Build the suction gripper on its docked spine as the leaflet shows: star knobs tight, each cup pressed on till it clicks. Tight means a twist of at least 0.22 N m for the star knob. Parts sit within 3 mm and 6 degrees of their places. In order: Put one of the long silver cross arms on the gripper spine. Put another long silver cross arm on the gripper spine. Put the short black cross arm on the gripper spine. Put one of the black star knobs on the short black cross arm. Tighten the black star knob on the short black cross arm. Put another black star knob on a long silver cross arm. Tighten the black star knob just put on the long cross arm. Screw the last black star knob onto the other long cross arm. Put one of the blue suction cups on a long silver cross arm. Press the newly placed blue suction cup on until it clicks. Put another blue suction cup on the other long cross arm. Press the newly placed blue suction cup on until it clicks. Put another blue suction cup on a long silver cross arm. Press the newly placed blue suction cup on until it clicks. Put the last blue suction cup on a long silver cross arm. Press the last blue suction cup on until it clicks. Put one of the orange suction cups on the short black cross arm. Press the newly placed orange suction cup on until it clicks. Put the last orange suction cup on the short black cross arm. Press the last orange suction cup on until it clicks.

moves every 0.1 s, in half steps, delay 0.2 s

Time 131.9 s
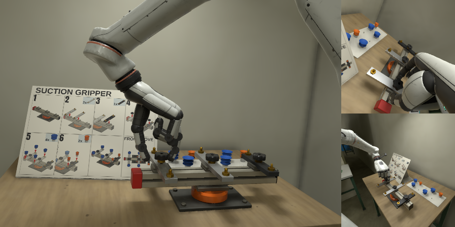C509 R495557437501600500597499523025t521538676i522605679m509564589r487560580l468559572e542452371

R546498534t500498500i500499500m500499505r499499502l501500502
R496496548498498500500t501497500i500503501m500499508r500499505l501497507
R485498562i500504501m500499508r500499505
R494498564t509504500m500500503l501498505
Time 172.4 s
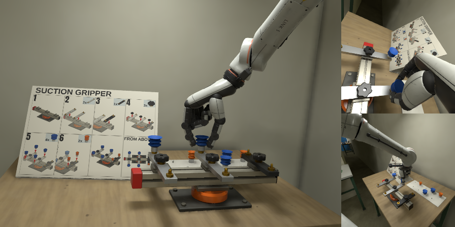C509 R527555469503600499405503531016t521540676i522591677m510564589r485561579l469559572e578442374

Rt500500499i501500500
Rt500499500i500501500
Rt500499500i500501500
Rt500498500i500502499
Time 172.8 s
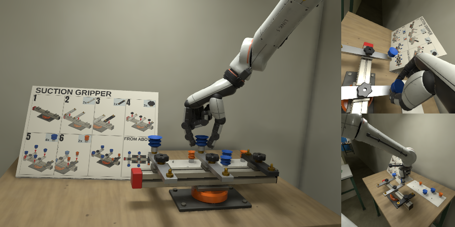C509 R527555469503600499405503531019t521538676i522594678m510564589r485561579l469559572e578442374

Rt500495500i500505500m500499503r500499502l500499502
Rt500494500i500507500m500499508
Rm499498512r500499507l501499506
Rt500498500i500502500m499499510r500498505l502496506
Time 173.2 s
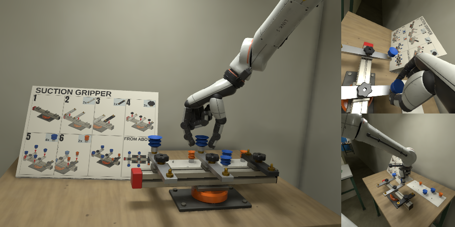C509 R527555469503600499405503531024t521535676i522597678m510563590r485560580l468558573e578442374

R500496498m499500508r500498509l502498508
R500478498m500500503l501499506
R500460498m500501503r500499506
R505450497r500500503l500500502
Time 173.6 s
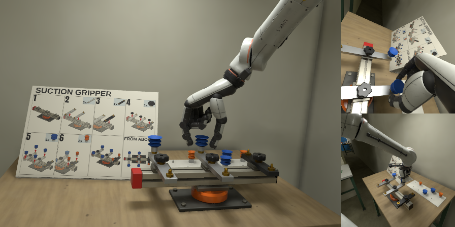C509 R527554469503600499405503531028t521532676i522601678m509561603r486558589l470555581e578442374

R511454496r500500502
R528470492500500502500m500500501
R542490486499500504500r500500501
R537504488499500504500
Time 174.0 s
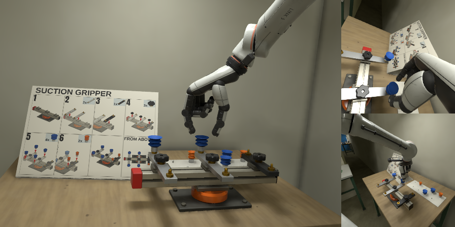C509 R529544468503600500405502531029t521532676i522601678m509562605r486557593l469555584e579441370

R524512493500500502500
R511518496
R505520497
R500522498
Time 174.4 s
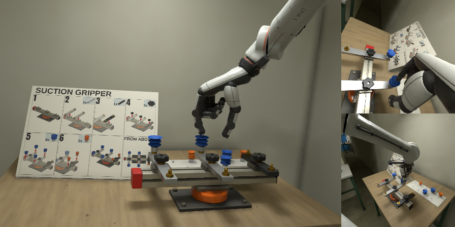C509 R536546466500600500405500531029t521532676i522601678m509562605r486557594l469555584e581440367

R503528497
R503528497i499501501
hold
Ri499503502
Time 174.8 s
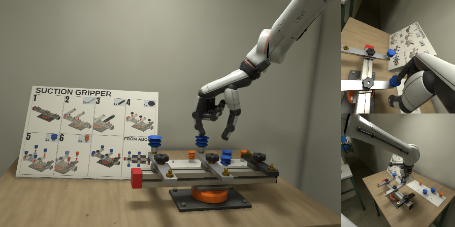C509 R535547467498600501405498531028t521532676i522599677m509562605r486557594l469555584e581440368

R505526497i499504502
R505524497t500497500i499508502
R503508497i499509501
R502492498i499510501
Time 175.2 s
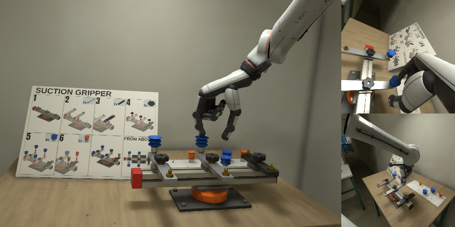C509 R535547466497600501405497531028t521532676i521599678m509562605r486557594l469555584e581440368

R504482509i500509501
R509478524i500502500
R521490547i500497499
R530504570500498500500i500496499
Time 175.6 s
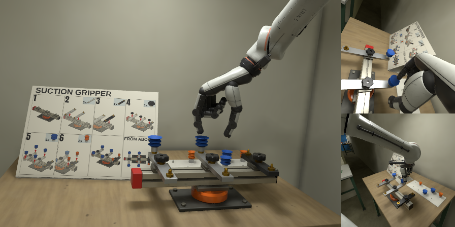C509 R537544469500600500405500531035t521529676i521609679m509562605r486557594l469555584e581441369

R533516583500492500500
R535524585500484500500i500498500
R535532583502482500500
R534536579502482500500
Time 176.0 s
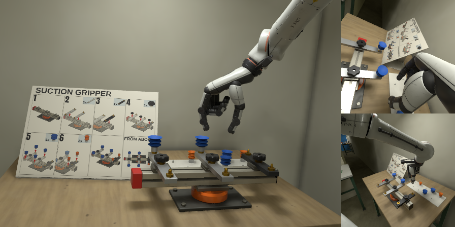C509 R544547486500600499403500525034t521529676i521606678m509562605r486557594l469555584e582448386

R533542577502482500500
R532550572502484500500
R527560563502486500500
R522564552502490500500
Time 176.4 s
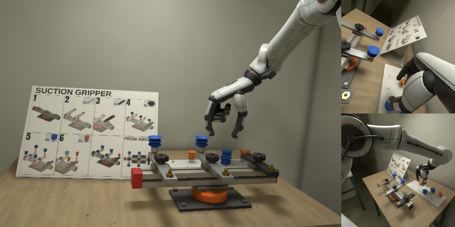C509 R550555502500600499401500512034t521529676i521605678m509562605r486557594l469555584e584459402

R515558534502494498500
R507544516
R501522504
R500506498
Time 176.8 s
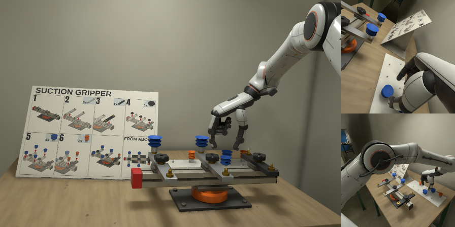C509 R555568512500600499400500505033t521529676i521605678m509562605r486557594l469555584e586475416

hold
hold
hold
hold
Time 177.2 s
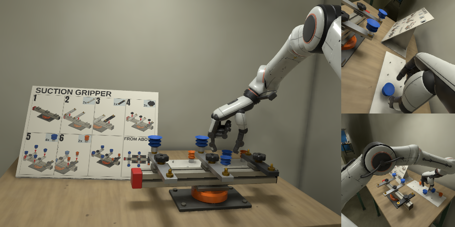C509 R555570512500600500400500505033t521529676i521605678m509562605r486557594l469555584e586476417

R503508488
R507518479
R506530481
R502534490
R499530496
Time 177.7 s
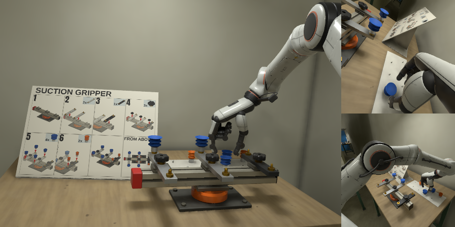C509 R556573510500600500400500505033t521529676i521605678m509562605r486557594l469555584e586475416

R499522496
hold
R500500498
hold
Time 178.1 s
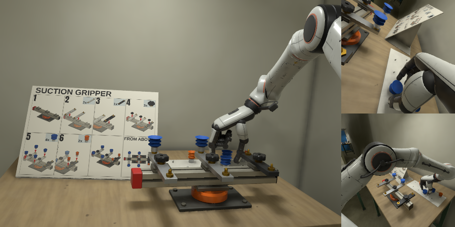C509 R556580509500600499400500505033t521529676i521605678m509562605r486557594l469555584e586476417

Rt500505500i500495500
Rt500510500i500489500
Rt500511500i500488500
Rt500510500i500489500
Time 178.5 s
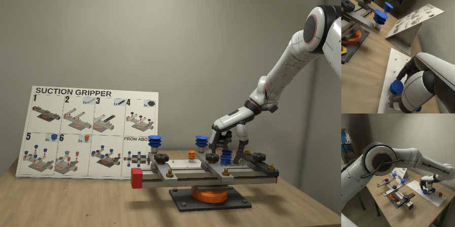C509 R556580509500600500400500505030t521531676i521602678m509562605r486557594l469555584e586476417

Rt500502499i500497499m500500499r500500499
Rt501505499i501494498m500500496r500500496l501501497
Rt501505498m500500495l501501496
Rt501507499i501494499m500500495r500500496
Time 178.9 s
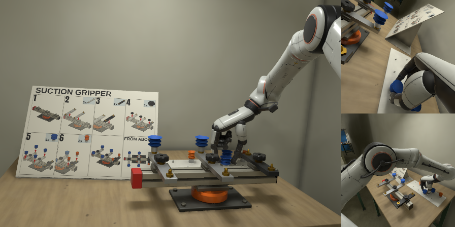C509 R556580509500600500400500505018t521538676i522593678m509562604r486557592l469556583e586476417

Rm500500495r500500496l501501496
Ri500494499m500500496r500501496
Rt500506499i500493499m500500496r500501496l501501497
R498486498t500506499m500500496r500501496l500501497
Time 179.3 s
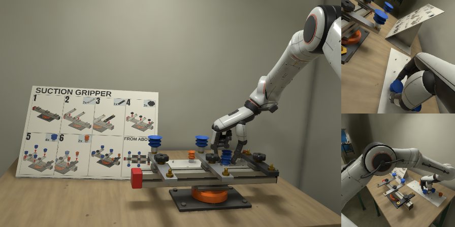C509 R556580509500600500400500505017t522540676i522593678m509562598r486557588l470557579e586476417

R498464498
R497438487t500507498i501493498m500500496r500501496l500501497
R494420470
R490416451t500508498i501493498m500501497r499501497l500501498
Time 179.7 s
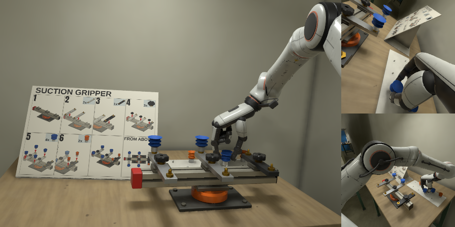C509 R556575509500600500400500505016t521540676i522592678m509562593r486558583l470558575e586475416

R484424431
R481438418m500502498r499502499
R480448414
R478456409
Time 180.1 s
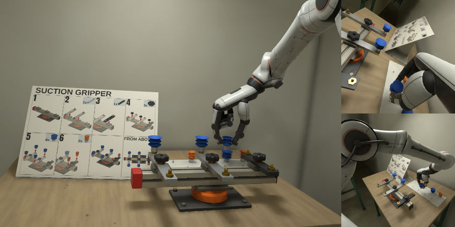C509 R552557495500600501400500506015t521541676i522591678m509563589r485559580l469559573e585458400

R478460403
R478468403
R478472403
R476476401
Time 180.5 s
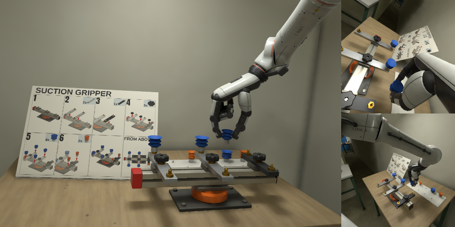C509 R548549478500600501400500506015t521541676i522591678m509564589r485560580l469559573e583448387

R477480399
R477484397
R477488399
R476492401
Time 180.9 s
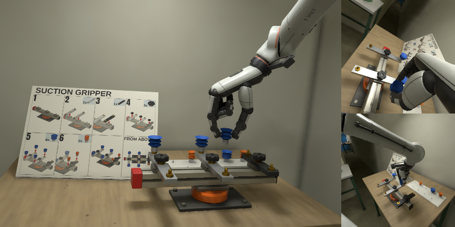C509 R542544454501600501400500506015t521541676i522591678m509564589r485560580l469559573e583439362

R478496401
R480504412
R486512434
R490512459
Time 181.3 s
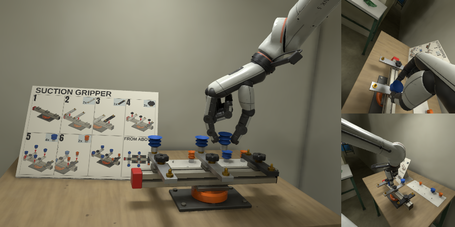C509 R537543435501600501400501506015t521541676i522591678m509564589r485560580l469559573e584437347

R497506483
hold
hold
hold
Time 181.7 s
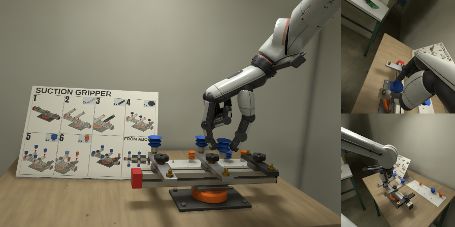C509 R536545427500600500400500505015t521541676i522591678m509564589r485560580l469559573e585437339

hold
hold
R500500502
hold
hold
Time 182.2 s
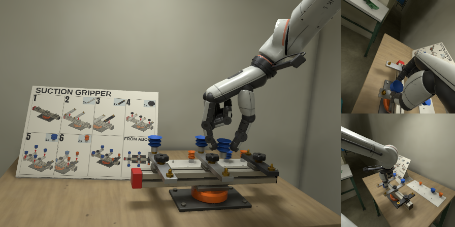C509 R536545428500600500400500505015t521541676i522591678m509564589r485560580l469559573e585437339

hold
R509510488500500498500
R513520476499500496500
R510524480
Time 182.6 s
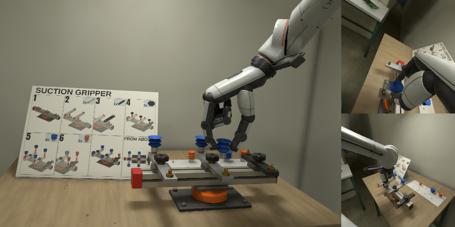C509 R536546427501600500400501505015t521541676i522591678m509564589r485560580l469559573e585437339

R506522491
R502524498
R500520500
R500512500
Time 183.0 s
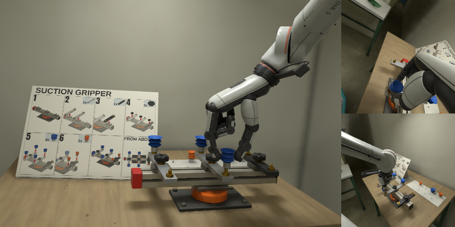C509 R538551424502600499400502506015t521541676i522591678m509564589r485560580l469559573e585437339

hold
hold
Rt501506499r500501499l500500499
Rt501505499i501494499
Rt500502500i500498500r500500499l501500500
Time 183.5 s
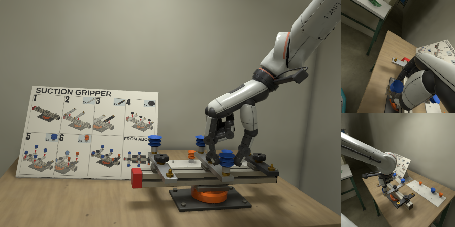C509 R538553424502600499400502505017t521540676i522592678m509564589r485560580l469559573e585437340

Rt500501500i500500499r500499501l500500501
Rt500500499i500500499
Rt500500499i500501499
Rt500499499i500502500l501500500
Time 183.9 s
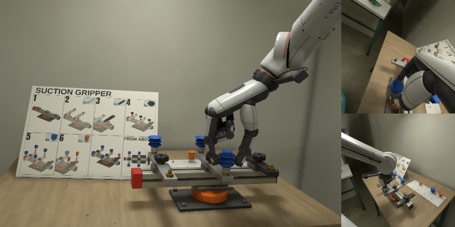C509 R538553424502600499400502505020t521538677i521594678m509564589r486560580l469559572e585437340

Rt500495500i500505500m500499503r500500502l501499501
Rt500493501i500506501m500499508r500499503l501498504
Rt500495501m500499508r500498509l501497508
Rm499500509l501499505
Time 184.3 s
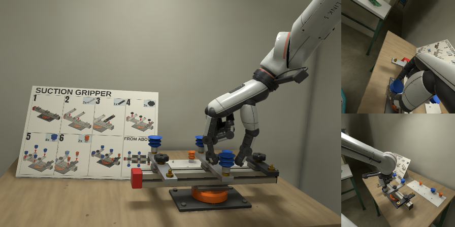C509 R538553424502600499400502505023t521536676i521597678m509564589r486560581l468559573e585437340

R502496498m499499508r500500505l500500504
R502480498m500500503r500500503l501500502
R502464500m500500503r500500503l501500502
R506460501m500500503l501500502
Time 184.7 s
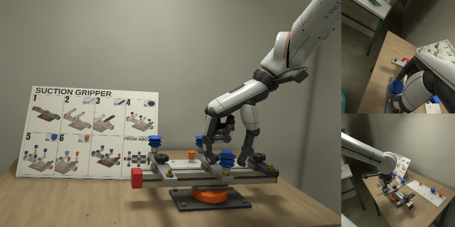C509 R538553424502600499400502505030t521531677i522602678m509562601r486558590l469557580e585437340

R515464499m500500503r500499502l500500502
R531478498500500502500m500500502r500499502l500499502
R543492499499500504500
R537506500500500502500l501499501
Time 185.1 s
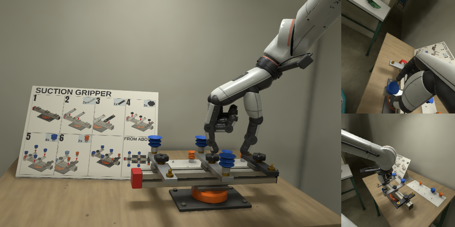C509 R539545424502600500400502505029t521531677i522602678m509562604r486558593l469557583e586437335

R520516500500500500500
R508520500
R504520501
R502522498i500499500
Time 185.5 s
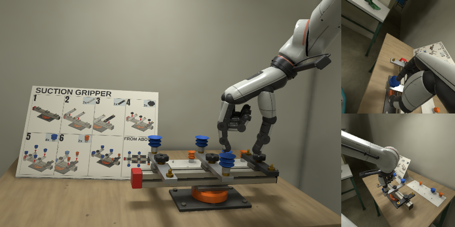C509 R546545424499600500400499506029t521531677i522602678m509562605r486557594l470555585e585437334

R502530498
hold
hold
R504506499t500497500i499505501
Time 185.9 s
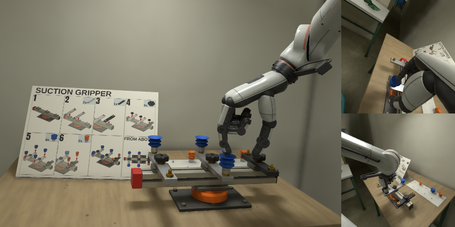C509 R546547424497600500400497506028t521531677i522600677m509562605r486557594l470555585e585437336

R506484501i499507501
R504472519i499506500
R505466542t501499500i500502500
R509478572i500499500
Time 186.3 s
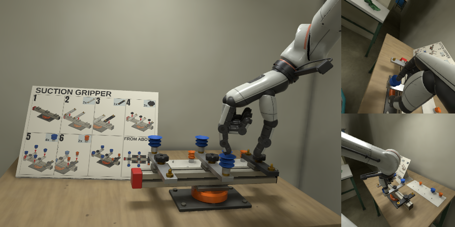C509 R547546424498600500400498506033t521529677i521604678m509562605r486557594l470555585e585437335

R511490594
R513502603500502500500
R513506601500506500500
R515510603502508500500
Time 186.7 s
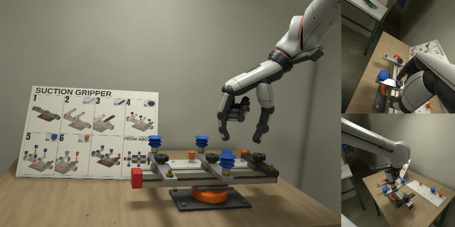C509 R548541439500600500400500505034t522528677i521606678m509562605r486557594l470555585e584437348

R515514603504510501500
R513516603504512499500
R513516601504512499500
R513518601504512501500
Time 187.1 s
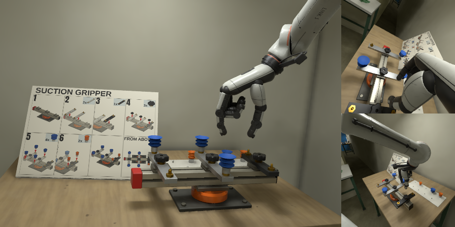C509 R552544464500600498401500512034t522528677i521605678m509562605r486557594l470555585e585442373

R514520599504510501500
R514522599504510501500
R514524599504512499500
R514528599504512499500
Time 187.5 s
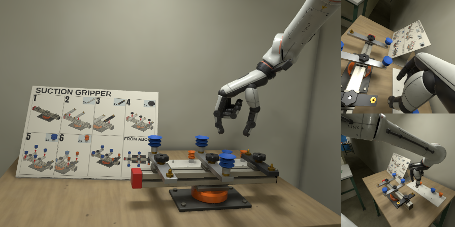C509 R554547484500600498402500519034t522528677i521605678m509562605r486557594l470555585e585449387

R512530597506510501500
R512534597506510501500
R512538595504510501500
R514546589504508501500
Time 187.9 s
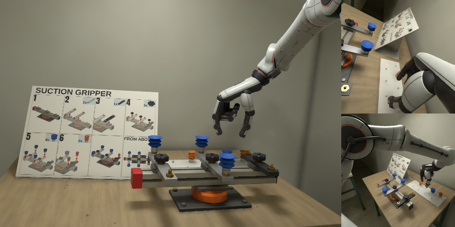C509 R557554506500600498403501526034t522528677i521605678m509562605r486557594l470555585e586461405

R511552580
R508550557
R505544532
R503524513
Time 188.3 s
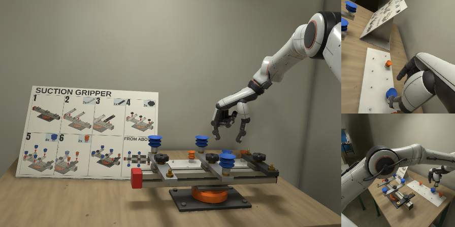C509 R560564526500600498405501531034t522528677i521605678m509562605r486557594l470555585e588482421

hold
hold
R498496498
R498498498
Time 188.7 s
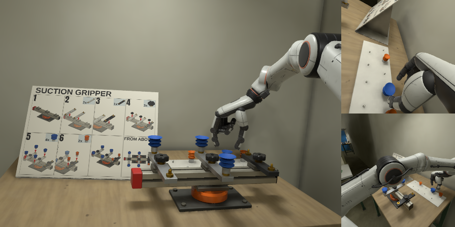C509 R561571531500600499405500531034t522528677i521605678m509562605r486557594l470555585e588489424

R500506490
R502518480
R501528484
R500534492
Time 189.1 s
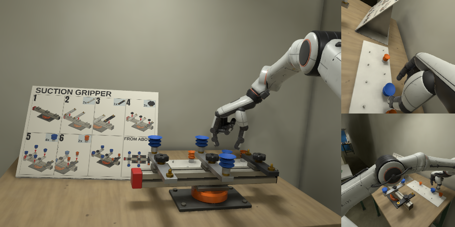C509 R560571530500600499405500531034t522528677i521605678m509562605r486557594l470555585e588488424

R499528496
R499518496
R501508496
hold
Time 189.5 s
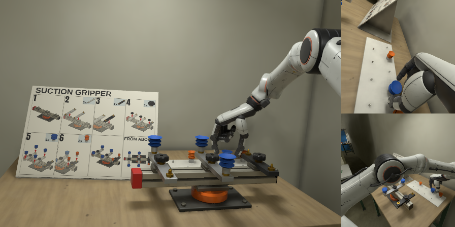C509 R561578528500600499405500531034t522528677i521605678m509562605r486557594l470555585e588488423

R500498498
Rt500503500i500496500
Rt500509500i500490500
Rt500512500i500487500
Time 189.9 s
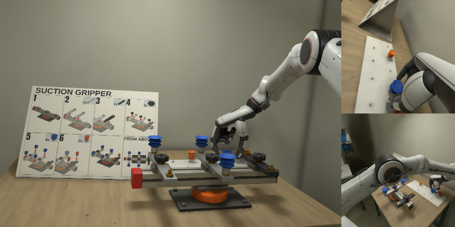C509 R561580528500600500405500531033t522529677i521605678m509562605r486557594l470555585e588488424

Rt500511500i500488500
Rt500503500
Ri500496498r500500499
Rt500505498i501493497m500500497r500501497l500501497
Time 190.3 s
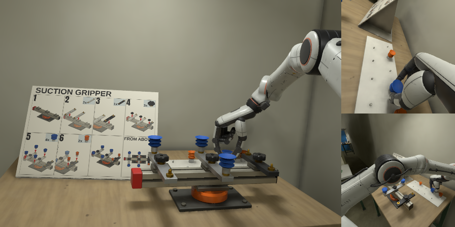C509 R561580528500600500405500531018t522538677i521594679m509562605r486557594l470555585e588488424

Rt501508498i501493498m500499495r500500496l501501496
Rt501509498m500500495r500500496
Rm500500495r500500496l501501496
Rm500500496r500500496
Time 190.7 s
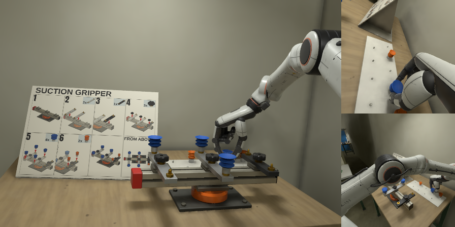C509 R561580528500600500405500531017t522538676i522592678m509562601r486557590l470556581e588488424

Ri500493498m500500496r500501496l500501497
Rt500506499m500500496r500501496l500501497
Rm500500496r500501496l500501497
Ri501494499m500500496r500501496l500501497
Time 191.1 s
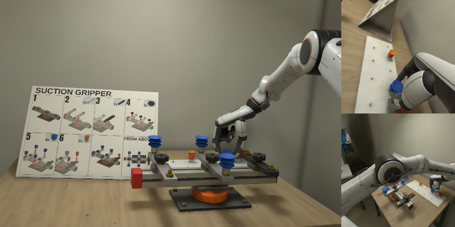C509 R561580528500600500405500531016t522539676i521592678m509562596r486558586l470558577e588488424

R499496496m500500496r499501496l500501497
Rt501507499i501493499m500501497r499501497
R499496496
Rm500502498r500502499l500500499
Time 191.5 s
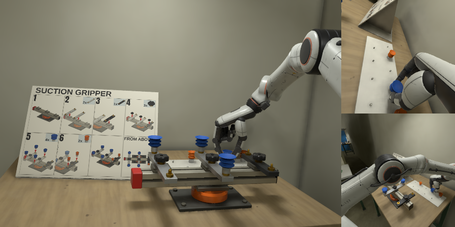C509 R561579528500600500405500531016t522540676i522591678m509562591r486559581l469559573e588488424

hold
hold
R498474498
R497450493
R492424482
